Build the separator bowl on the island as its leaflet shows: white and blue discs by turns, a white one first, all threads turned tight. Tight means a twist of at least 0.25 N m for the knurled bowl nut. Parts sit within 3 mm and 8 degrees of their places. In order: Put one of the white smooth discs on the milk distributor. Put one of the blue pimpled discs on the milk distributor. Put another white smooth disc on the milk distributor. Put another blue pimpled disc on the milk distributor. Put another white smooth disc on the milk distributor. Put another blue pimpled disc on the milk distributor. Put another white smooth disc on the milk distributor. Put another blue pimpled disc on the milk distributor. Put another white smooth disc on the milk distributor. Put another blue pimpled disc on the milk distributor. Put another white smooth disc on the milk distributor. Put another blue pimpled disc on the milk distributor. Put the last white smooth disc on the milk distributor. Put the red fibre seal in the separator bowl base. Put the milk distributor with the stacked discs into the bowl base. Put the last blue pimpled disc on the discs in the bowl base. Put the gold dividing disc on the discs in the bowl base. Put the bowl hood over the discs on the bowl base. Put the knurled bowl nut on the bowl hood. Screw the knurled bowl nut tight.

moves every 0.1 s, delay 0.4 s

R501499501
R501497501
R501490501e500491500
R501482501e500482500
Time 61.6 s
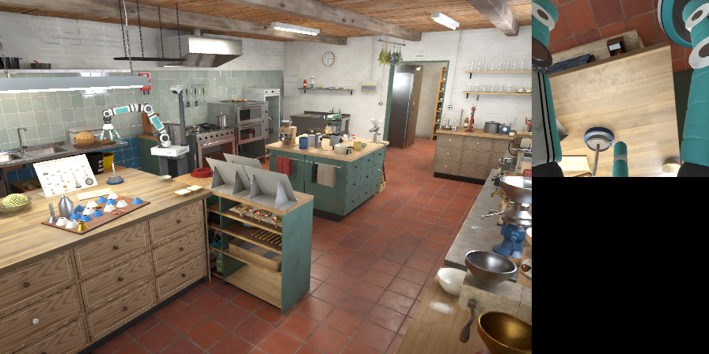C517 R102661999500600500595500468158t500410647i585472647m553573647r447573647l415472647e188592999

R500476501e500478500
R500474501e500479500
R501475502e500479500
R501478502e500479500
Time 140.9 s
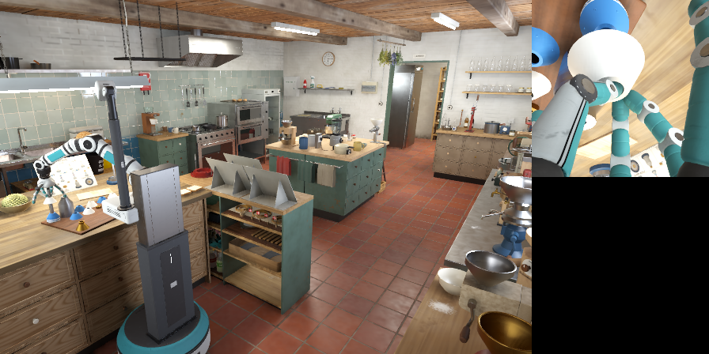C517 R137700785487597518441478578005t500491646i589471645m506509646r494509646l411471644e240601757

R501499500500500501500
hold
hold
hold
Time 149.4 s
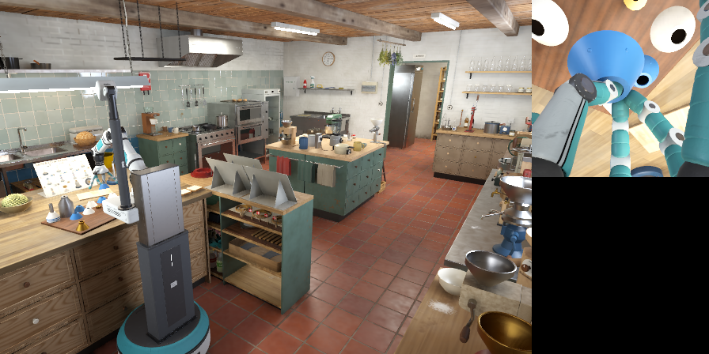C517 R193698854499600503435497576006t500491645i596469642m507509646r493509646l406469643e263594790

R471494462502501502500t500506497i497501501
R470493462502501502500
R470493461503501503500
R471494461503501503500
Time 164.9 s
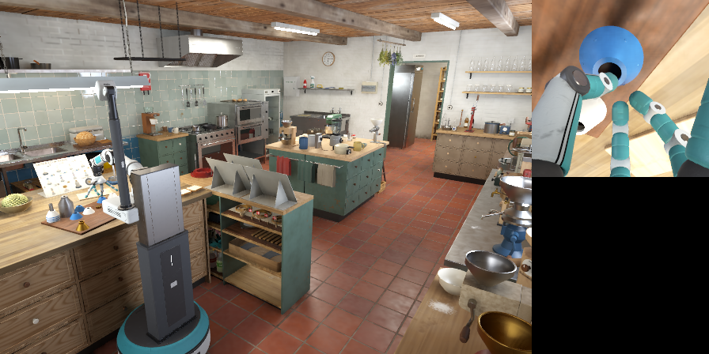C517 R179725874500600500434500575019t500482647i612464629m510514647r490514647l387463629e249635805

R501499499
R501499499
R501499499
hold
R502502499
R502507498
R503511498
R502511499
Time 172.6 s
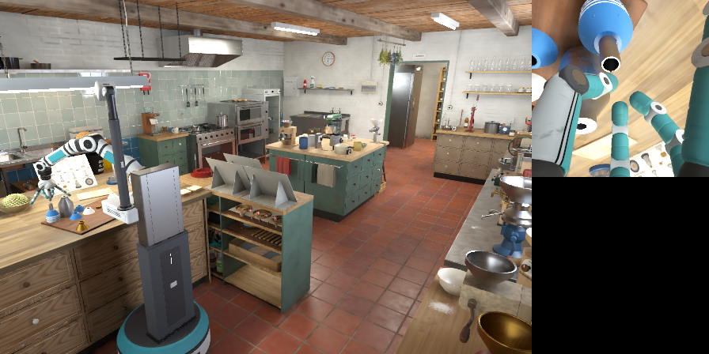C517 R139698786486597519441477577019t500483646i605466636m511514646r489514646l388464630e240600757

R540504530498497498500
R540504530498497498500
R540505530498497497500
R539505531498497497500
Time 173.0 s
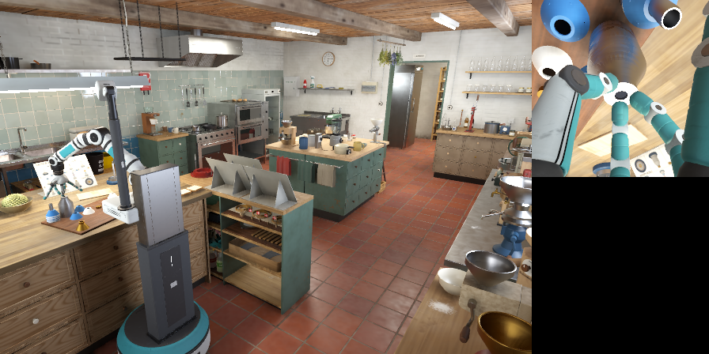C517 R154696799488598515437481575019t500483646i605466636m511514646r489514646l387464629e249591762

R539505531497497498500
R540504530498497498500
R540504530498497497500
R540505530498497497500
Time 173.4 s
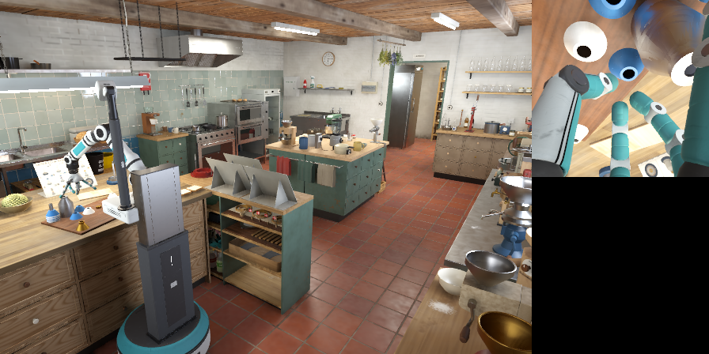C517 R172699812491599511432485572019t500483646i605466636m511514646r489514646l387464629e257586767

R539505531498498498500
R539504531498498498500
R540505530498497497500
R540505530498497497500
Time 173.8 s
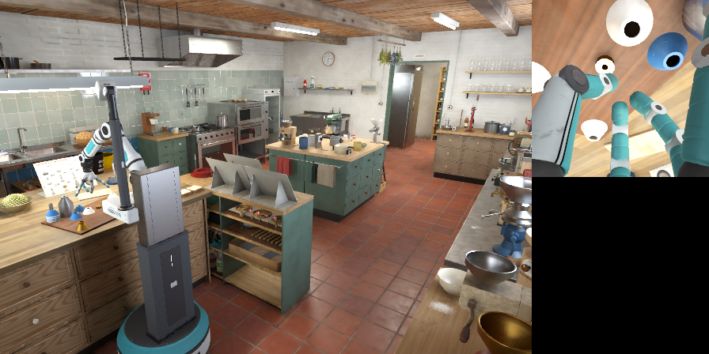C517 R189701825494600507429490569019t500483646i605466636m511514646r489514646l387464629e264583773

R539506530498497498500
R539509529498497498500
R536514527498497497500
R525527520499498498500
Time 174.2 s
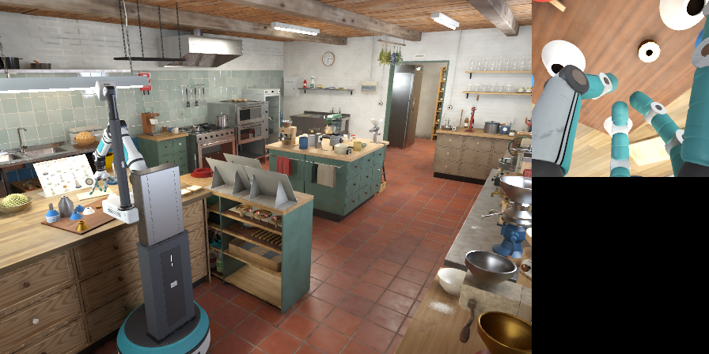C517 R206704839497600503425495566019t500483646i605466636m511514646r489514646l387464629e270583780

R514538510
R506537503
R502529500
R501516499
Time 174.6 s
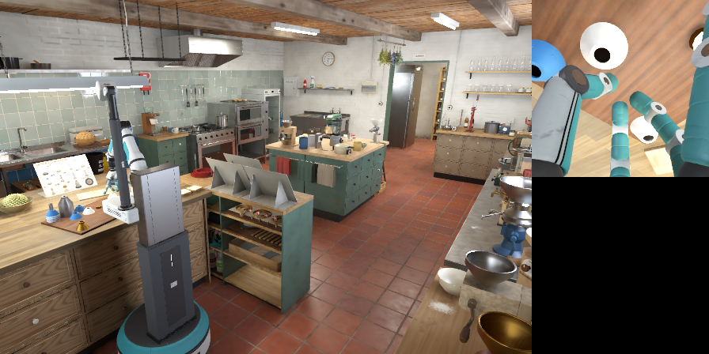C517 R222710851500600500422500563019t500483646i605466636m511514646r489514646l387464629e274585787

hold
hold
hold
hold
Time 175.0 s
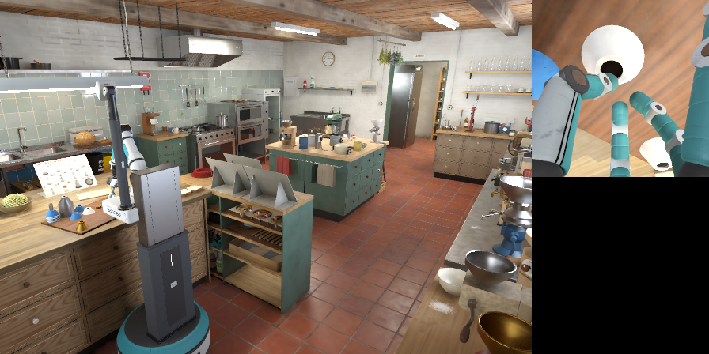C517 R224725853500600500422500563019t500483646i605466636m511514646r489514646l387464629e271592794

hold
R500499500
R500500499
hold
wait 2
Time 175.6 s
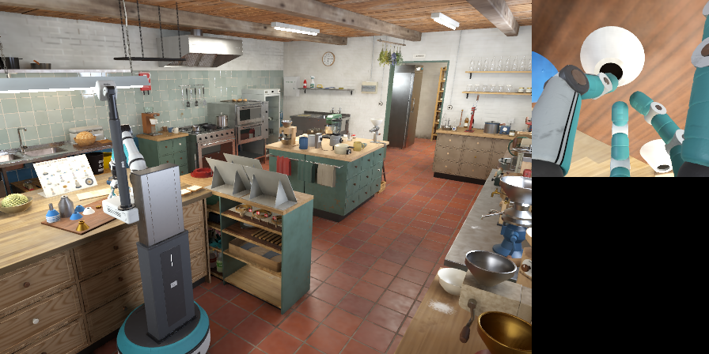C517 R224725853500600500422500563019t500483646i605466636m511514646r489514646l387464629e271592795

R501504500
R501510499
R501512499
R501510500
R501505500
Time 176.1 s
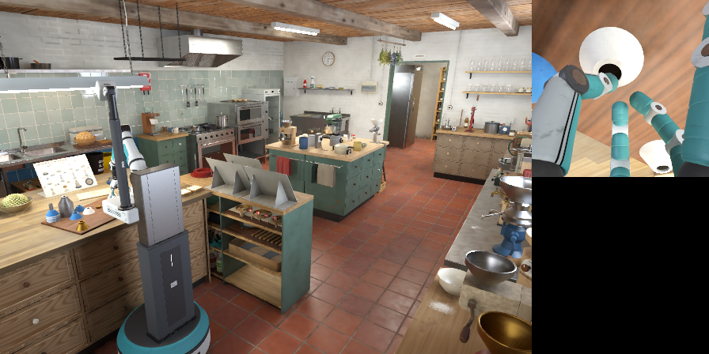C517 R224726853500600500422500563019t500483646i605466636m511514646r489514646l387464629e270592795

hold
R501499499
hold
Ri508497493r501499500
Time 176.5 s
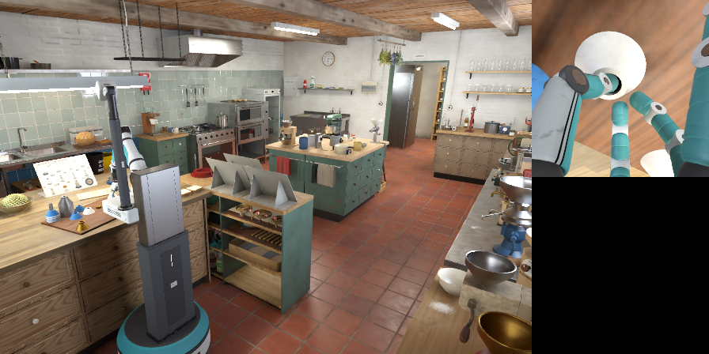C517 R224731853500600500422500563019t500483646i605466636m511514646r489514646l387464629e269595796

Rt500504500m498497500r503497500
hold
Rt500504500i503499497m497497500r503496500
Rt500504500m497497500r503496500
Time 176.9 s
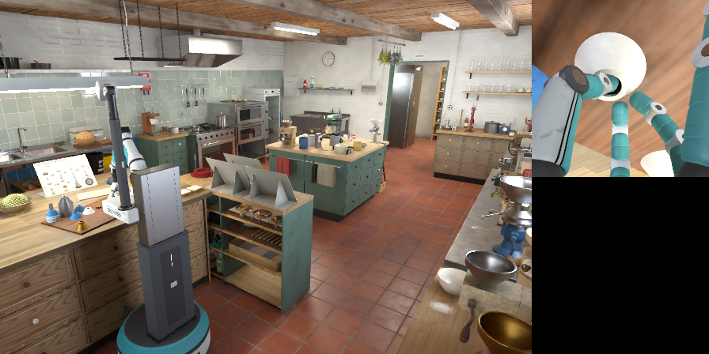C517 R224731852500600500422500563019t500483646i605466636m511514646r489514646l387464629e269595797

Rm497497500
Rt500501499m500499499r501499499
Rt500504497i497501502m498498498r502497497l503501503
Rt500507495i494502505m497496496r504494495l506502505
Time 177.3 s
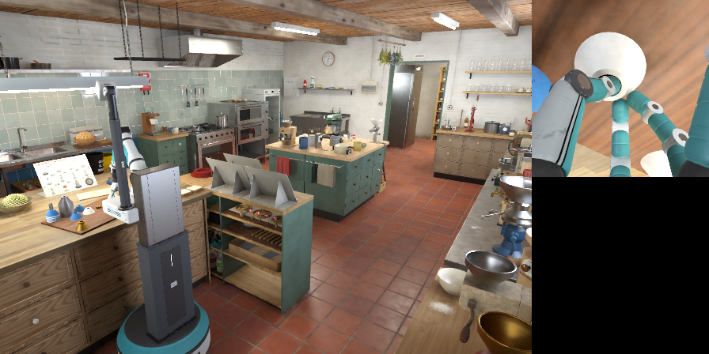C517 R224731852500600500422500563011t500487646i612463630m508512646r492511647l387464629e269595797

Ri494502505m496495497
R501497500t500505498i494502505m497496498r504495497l506502505
R501489500t500503499i494502505m498497499r503496498l506502505
R501479500i494502504m498498498l506502505
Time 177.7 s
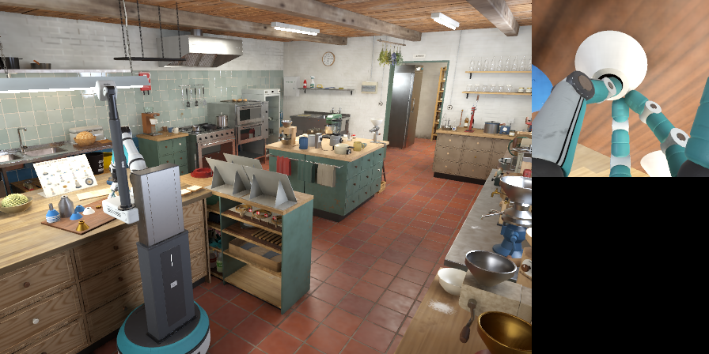C517 R224731852500600500422500563008t500488646i611464631m507510646r493510646l388464630e269595796

R501465500t500503498i494502504m498497498l506502504
R500453499t500504498i494502504l507502504
R496448496i494502504l506502504
R491451492t500505498i493502504m497497498r504495497l507502504
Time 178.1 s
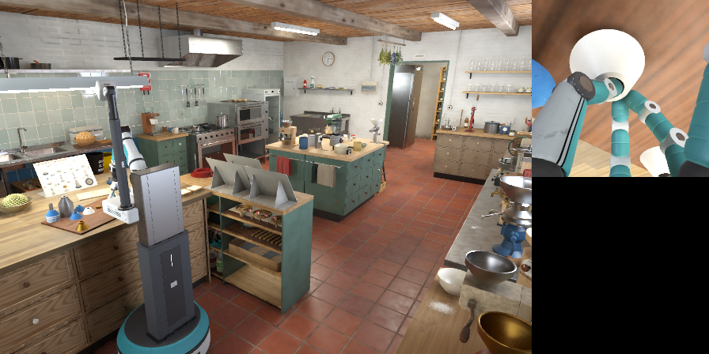C517 R224727853500600500422500563007t500489645i603466637m507509646r493509646l396467637e269594796

R480460483501501501500t500505497i494502503m497496497r504494496l506502503
R469471475502503502500t500506497i495502503r505494496l504501502
R463483470502504502500t500504498i496502502m497496498l503501501
R461491468502504502500t500503499i498501501m498498499r503496497
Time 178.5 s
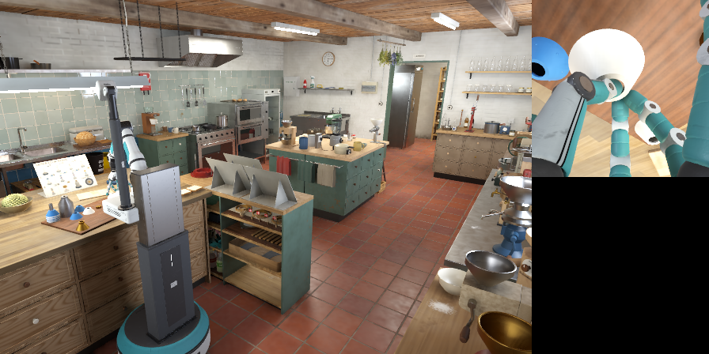C517 R223707851500600500422499563006t500489645i596468642m507509645r493509646l403469642e275585789

R460494467502503503500
R460494467502503503500t500504498m498497498
R461494468502503503500i501500500
R460494468502503503500
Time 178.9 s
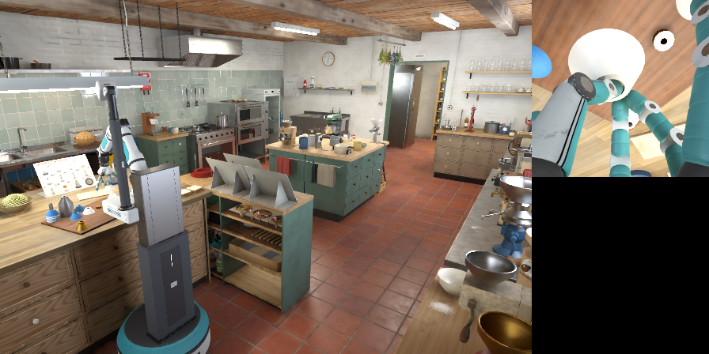C517 R208697840497600504425496566006t500490646i590471645m507509645r493509646l409471644e274580780

R460494468502503503500
R460494467502503503500
R461493467502503503500
R461493468502503503500
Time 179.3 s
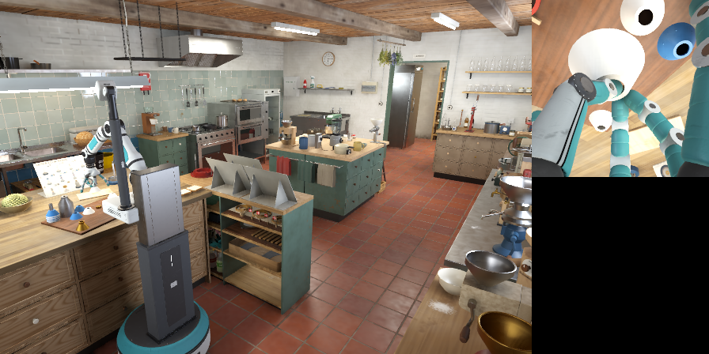C517 R189694826494600508429490570006t500489646i590471645m507509645r493509646l410471644e268581773

R461494468502503503500
R460494468502503503500
R460494468502503503500
R461494468502504503500
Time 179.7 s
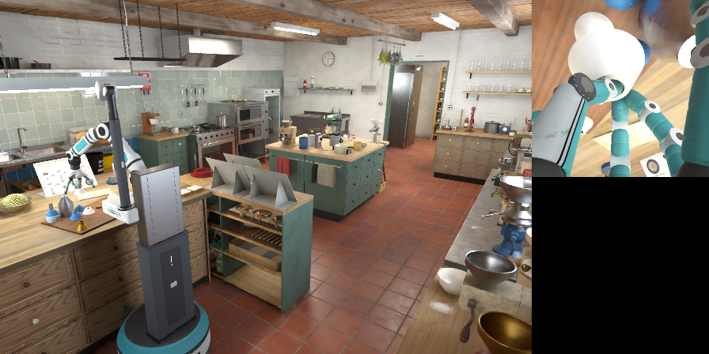C517 R171692811491599512433485573006t500489646i591471645m507509645r493509646l410471644e261583767

R461496468502504503500
R463501469502503503500
R474519478m497497498
R486535488501501501500t500505497r504495497
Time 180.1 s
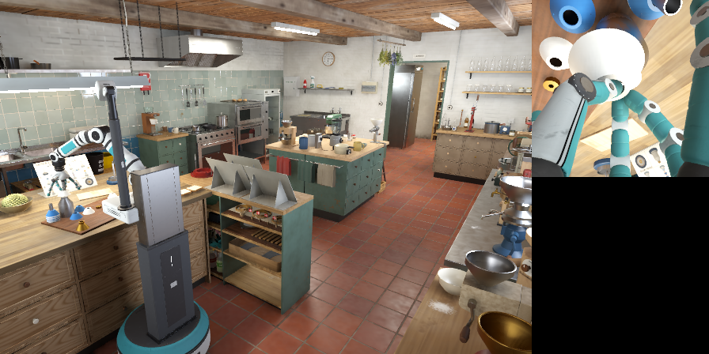C517 R152690797488598515437481575006t500489646i591471645m507509645r493509646l410471644e252589762

R495535496t500506496m496496497
R500524499i499500500r505494496l501500501
R503511500m496495497
R503503500t500503499m498497499r503496498
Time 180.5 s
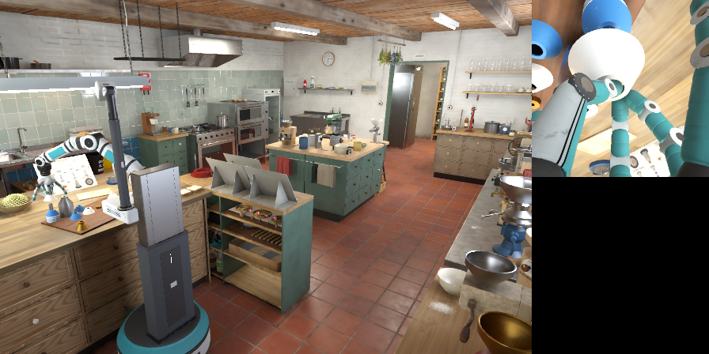C517 R138695786487597519441477577006t500489646i591471645m507509645r493508646l410471644e242598757

hold
Rt500504498l499500499
Ri501500500m497497498
Rr504496497
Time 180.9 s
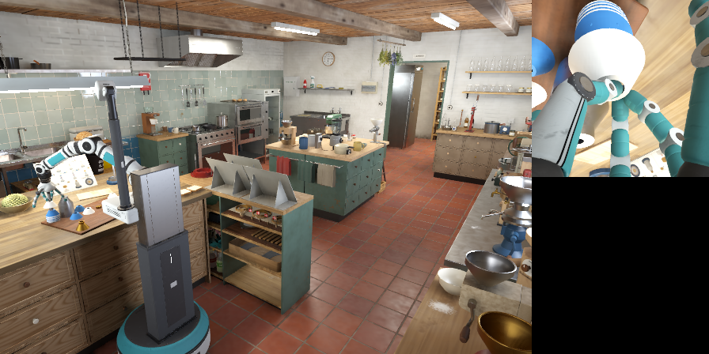C517 R137705785486597519441477578005t500490645i590471645m507508645r494508646l410471645e238603757

R502498501
hold
hold
hold
Rt500502499m499499499r502498499
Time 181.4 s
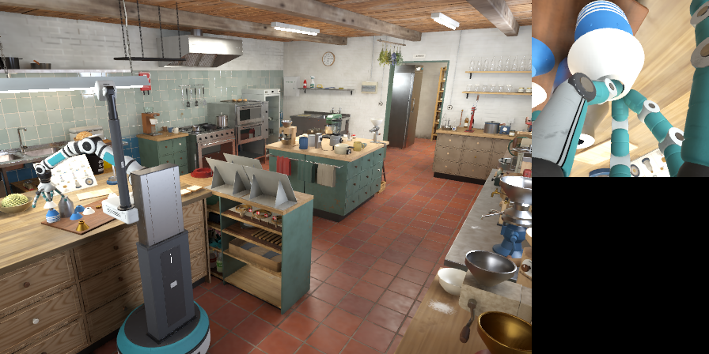C517 R137705785486597519441477578006t500489646i591471645m507509646r493508646l410471644e238603757

Rt500501500m500499500r500499500
Rt500499500m500501500r500501500
Rm500501500r500501500
Rt500499499m501501499r499501499
Rt500499500m501501500
Rt500495500i508497495m503504500r497505500l492497496
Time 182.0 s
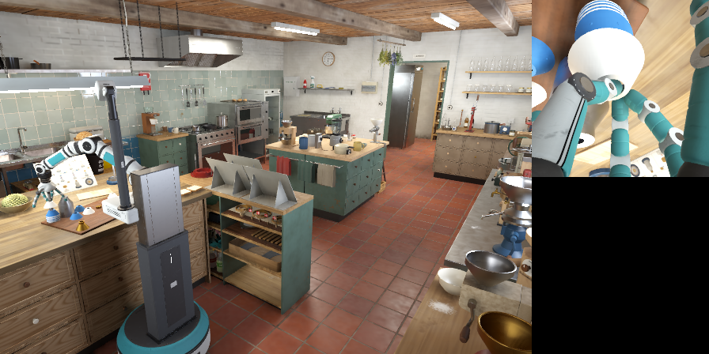C517 R137705785486597519441477578007t500489646i591471645m507509646r493509647l410471644e238603757

Ri513496492l485495491
Ri516495489l485495490
Rt500498501i512496491m501502501l488496491
Ri510496492l491497493
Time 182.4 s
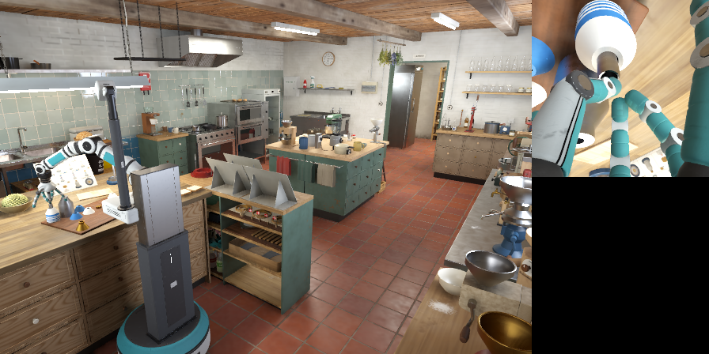C517 R137705785486597519441477578009t500488646i591471645m508510646r492510646l410471644e238603757

hold
Ri504499497l496499497
Ri501500499
hold
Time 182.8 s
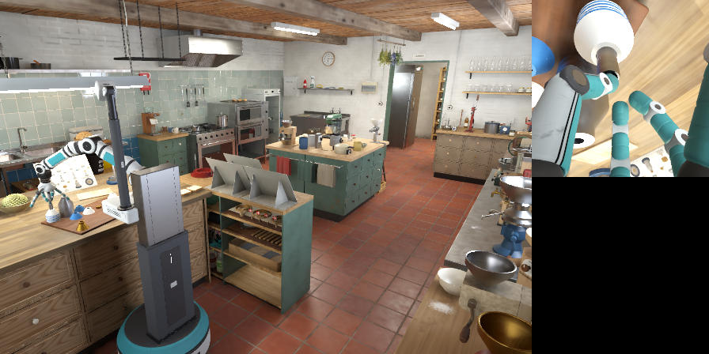C517 R137705785486597519441477578018t500483646i606466635m510513646r490514647l394466635e238603757

R503492501
R505480502i502499498
R514478509i503499497
R528486520499499499500
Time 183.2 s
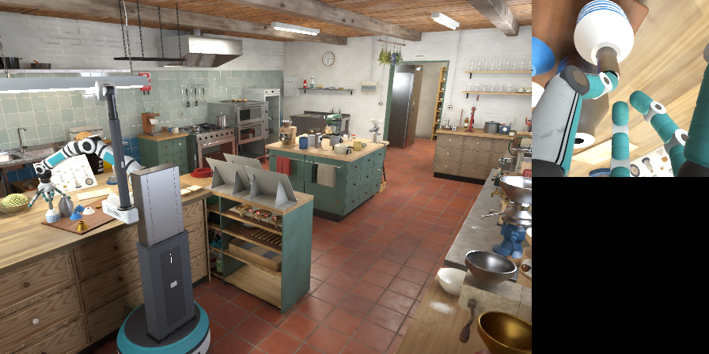C517 R137705785486597519441477578020t500482647i612464630m511514647r490514647l387464629e238603757

R538495527498499498500
R541501529498500498500
R541504529498500499500
R541504529498499499500
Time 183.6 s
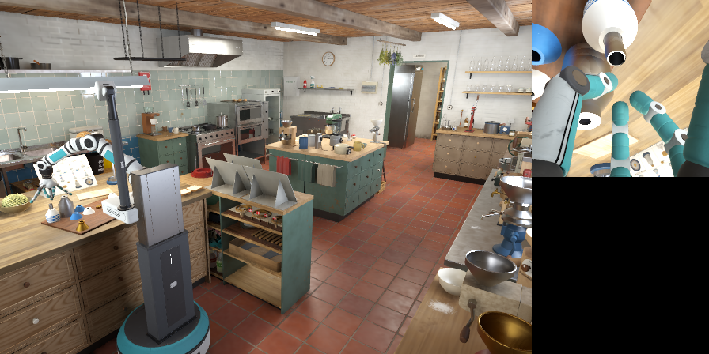C517 R141698788486597519441477577020t500482647i611464631m511514647r490514647l387464629e241599757

R541504529498499498500
R541504530498499498500
R541504530498500498500
R541504529498500498500
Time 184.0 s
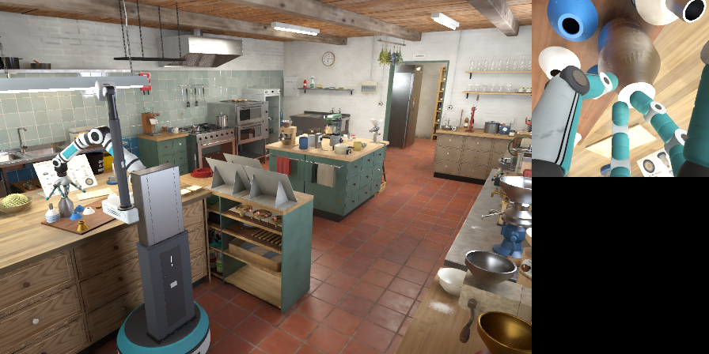C517 R159699801488598516440480577020t500482647i611464631m511514647r490514647l387464629e251590762

R541505529498499498500
R541505529498499498500
R541504529
R541504529499500498500
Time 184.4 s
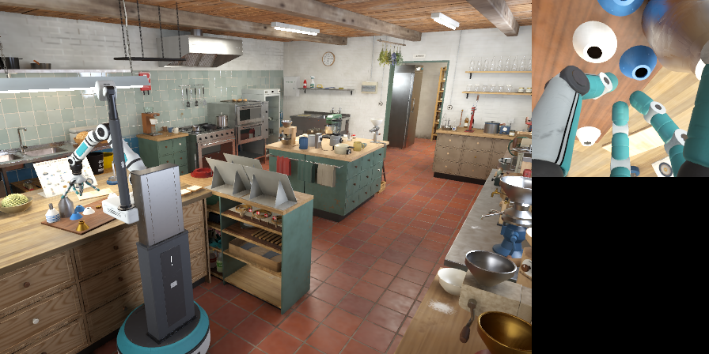C517 R176701814490599512439484577020t500482647i611464631m511514647r490514647l387464629e259585768

R541504529498499498500
R541505529498499498500
R541505530498500498500
R541505529498500498500
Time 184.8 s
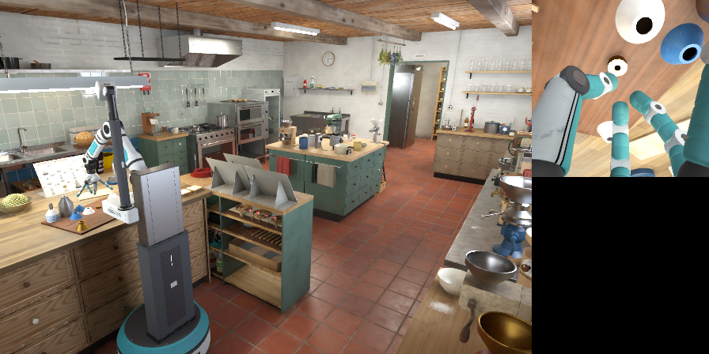C517 R194704827492599509437488577020t500482647i611464631m511514647r490514647l387464629e266582773

R541505529499499498500
R541505529499499498500
R541505529498500498500
R541504529498500498500
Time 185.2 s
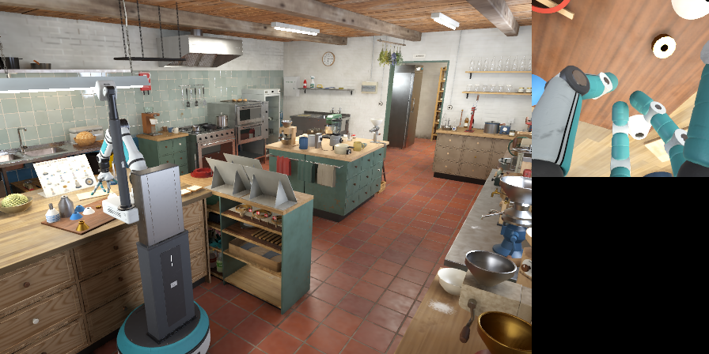C517 R212706840495600506436492577020t500482647i611464631m511514647r490514647l387464629e273581779

R540504529499499498500
R540505529499499498500
R537512525
R530523520499500499500
